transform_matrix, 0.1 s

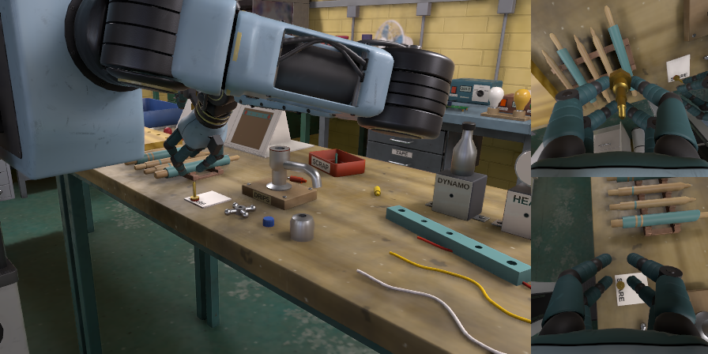R 302 67 940, 7 66 -74, 99 -11 0, 19, tips 18 -18 131, 19 18 131, -19 19 131, -19 -18 131. L 402 204 1026, 0 0 -100, -36 -93 0, 21, tips 19 19 131, 19 -18 130, -19 -6 127, -19 6 127. Base. Camera -170 -652 1174, 65 69 -30, 73 -68 1
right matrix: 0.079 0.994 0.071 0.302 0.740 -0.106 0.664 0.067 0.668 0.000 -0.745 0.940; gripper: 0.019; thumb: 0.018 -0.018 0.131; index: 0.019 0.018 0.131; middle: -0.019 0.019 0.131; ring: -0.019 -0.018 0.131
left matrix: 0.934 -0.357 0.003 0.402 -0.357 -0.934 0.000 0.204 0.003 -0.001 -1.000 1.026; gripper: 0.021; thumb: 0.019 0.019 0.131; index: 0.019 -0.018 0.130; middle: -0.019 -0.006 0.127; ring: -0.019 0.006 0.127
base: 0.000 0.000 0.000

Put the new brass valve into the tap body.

right matrix: 0.079 0.994 0.071 0.303 0.740 -0.106 0.664 0.061 0.668 0.000 -0.744 0.928; gripper: 0.020
left matrix: 0.934 -0.357 0.004 0.402 -0.357 -0.934 0.000 0.204 0.003 -0.001 -1.000 1.027; gripper: 0.006; thumb: 0.019 0.004 0.126; index: 0.020 0.004 0.120; middle: -0.019 0.002 0.123; ring: -0.019 -0.003 0.122
